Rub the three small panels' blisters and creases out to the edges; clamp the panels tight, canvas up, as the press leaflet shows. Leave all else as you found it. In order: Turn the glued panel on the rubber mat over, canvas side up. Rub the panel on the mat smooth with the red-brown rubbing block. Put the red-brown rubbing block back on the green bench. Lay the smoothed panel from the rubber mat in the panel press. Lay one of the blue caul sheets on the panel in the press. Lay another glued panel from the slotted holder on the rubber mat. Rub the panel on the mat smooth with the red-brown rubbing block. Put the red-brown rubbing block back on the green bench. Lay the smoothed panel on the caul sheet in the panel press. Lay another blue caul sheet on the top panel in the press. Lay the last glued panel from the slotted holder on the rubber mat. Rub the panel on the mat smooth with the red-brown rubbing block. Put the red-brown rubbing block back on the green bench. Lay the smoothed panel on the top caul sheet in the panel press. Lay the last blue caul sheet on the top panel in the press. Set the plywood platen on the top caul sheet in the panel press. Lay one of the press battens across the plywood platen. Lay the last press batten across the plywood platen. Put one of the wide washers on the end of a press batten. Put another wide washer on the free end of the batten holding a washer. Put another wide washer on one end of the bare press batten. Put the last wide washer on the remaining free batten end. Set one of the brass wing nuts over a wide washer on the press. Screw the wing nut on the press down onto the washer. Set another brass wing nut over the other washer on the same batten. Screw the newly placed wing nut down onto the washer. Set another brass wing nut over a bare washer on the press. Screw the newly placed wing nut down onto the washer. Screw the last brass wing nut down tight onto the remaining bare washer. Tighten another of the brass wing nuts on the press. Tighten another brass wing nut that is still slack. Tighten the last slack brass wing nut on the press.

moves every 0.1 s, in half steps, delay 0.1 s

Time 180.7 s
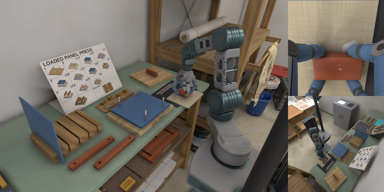C533 R562660510500600500489500599062t500460656i540500657m500541657r459500657e585559452

R463510455i465499485m498465484r537499483
R461510452i465499485m497465484r537499483
R459510451i465499485m497465484r537499483
R461510449i465499485m497465484r537499483
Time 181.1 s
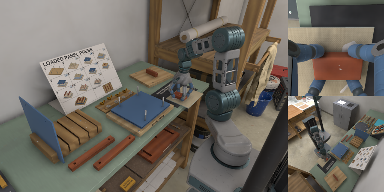C533 R555660501500600501489499599062t500460656i540500657m500541657r459500657e583557446

R463508452i465499485m497465484r537499483
R474502467i465499485m497465484r537499483
R488496484i465499485m497465484r537499483
R496490493i465499485m497465484r537499483
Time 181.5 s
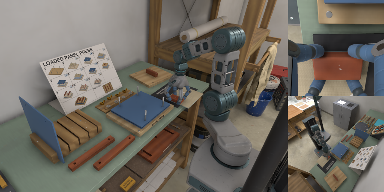C533 R550660494500600500489500599062t500460656i540500657m500541657r459500657e582557442

R499484496i465499484m497465484r537499483
R499488499i465499485m497465484r537499483
Ri465499485m497465484r537499483
Ri465499485m497465484r537499483
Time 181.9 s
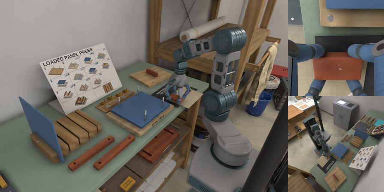C533 R549657494500600500489500599062t500460656i540500657m500541657r459500657e582557441

Ri465499485m497465484r537499483
Ri465499485m497465484r537499483
R508500514i465499485m497465484r537499483
R523502542i465499485m497465484r537499483
R536504562i465499485m497465484r537499483
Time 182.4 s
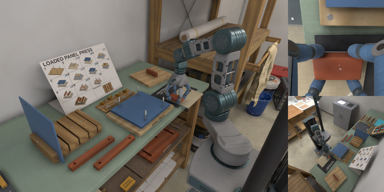C533 R550657496500600500489500599062t500460656i540500657m500541657r459500657e582557443

R540502569i465499485m497465484r537499483
R531504553i465499485m497465484r537499483
R515508527i466499485m497465484r537499483
R503512509i466499485m497465484r537499483
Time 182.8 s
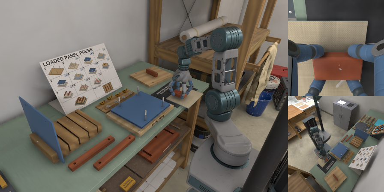C533 R557659508500600499489501599062t500460656i540500657m500541657r459500657e582559451

R501514501i466499485m497465484r537499483
R504512504i466499485m497465484r537499483
R511510512i466499485m497465484r537499483
R522510526i466499485m497465485r537499483
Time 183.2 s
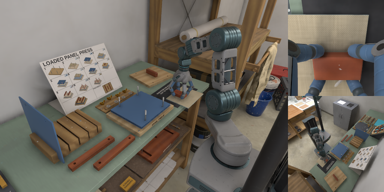C533 R558660509500600500488500599062t500460656i540500657m500541657r459500657e582559452

R533508538i466499485m497465485r537499483
R537510542i466499485m497465485r537499483
R538510544i466499485m497465485r537499483
R540508545i466499485m497465485r537499483
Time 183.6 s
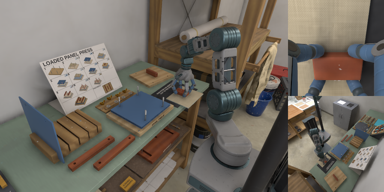C533 R563660516500600500488500599062t500460656i540500657m500541657r459500657e584561458

R538510547i466499485m497465485r537499483
R540510545i466499485m497465485r537499483
R538508544i466499485m497465485r537499483
R531506536i466499485m497465485r537499483
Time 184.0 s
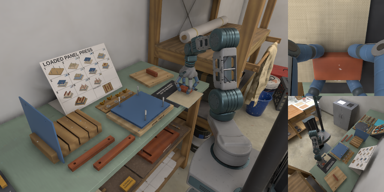C533 R571660526500600500488500599062t500460656i540500657m500541657r459500657e586563464

R518500522i466499485m497465485r537499483
R508492509i466499485m497465485r537499483
R503486503i466499485m497465485r537499483
R501486501i466499485m497465484r537499483e510498496
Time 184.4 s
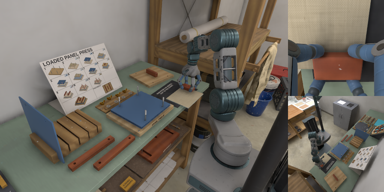C533 R574659530500600500489500599062t500460656i540500657m500541657r459500657e587564465

Ri466499485m497465484r537499483
R501498501i466499485m497465484r537499482
Ri466499485m497465484r537499482
Ri466499485m497465484r537499482
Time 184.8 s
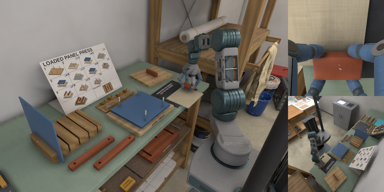C533 R574658530500600500489500599062t500460656i540500657m500541657r459500657e588564465

R501498501i466499485m497465484r537499482
R508486520501498501500i466499485m497465484r537499482
R516476543501496501500i466499485m497465484r537499482
R523482563500494500500i466499485m497465484r537499482
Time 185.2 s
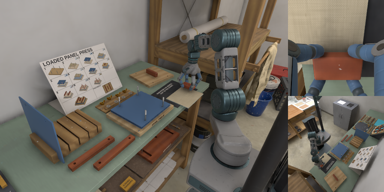C533 R575656533500600500488500599062t500460656i540500657m500541657r459500657e589565468

R526492574500492500500i466499485m497465484r537499482
R527500579500490500500i466499485m497465484r537499482
R529500577500490500500i466499485m497465484r537499482
R527500576501492499500i466499485m497465484r537499482
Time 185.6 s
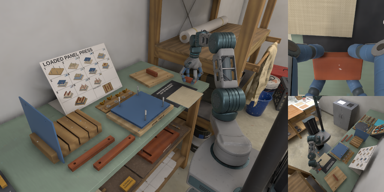C533 R581654548500600499481501598062t500460656i540500657m500541657r459500657e590574480

R523498572503492500500i466499485m497465484r537499482
R514500544i466499485m497465484r537499482
R505500517i466499485m497465484r537499482
Ri466499485m496465484r537499482
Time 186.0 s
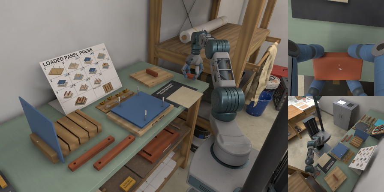C533 R585654560500600499477501597062t500460656i540500657m500541657r459500657e591583488

Ri466499485m496465484r537499482
Ri466499485m496465484r537499482
R501510499i466499485m496465484r537499482
R503528500i466498485m496465484r537499482
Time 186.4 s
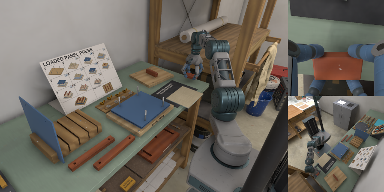C533 R585654560500600500477500597062t500460656i540500657m500541657r459500657e591583488

R501538501t500511497i482499494m498481494r520499493
R500532500t500499500i501500500m500499500r499500500
R499518499t500498500i502500500m500502500r498500500
R500506500t500496500i504500500m500504500r496500500
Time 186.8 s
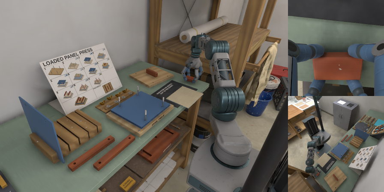C533 R585661560500600500477500597065t500459657i542500657m500542657r458500657e591584489

Rt500490500i510500500m500510500r491500500
R500500500t500489500i511500500m500511500r490500500
Rt500492501i508500500m500508500
Rt500497501i503500500m500503500r497500500
